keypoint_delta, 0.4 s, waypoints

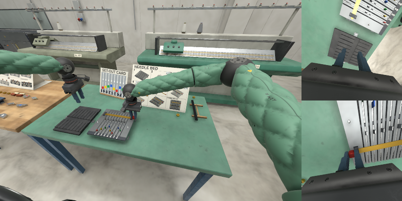R -117 528 511, 0 100 0, -98 0 19, 17. L -449 397 539, 0 100 0, -2 0 -100, 36. Base. Head 12 37. Camera 589, 0 60 80, 100 0 0

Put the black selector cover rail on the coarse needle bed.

R499495499515500498486500504 L500500500 B500500500
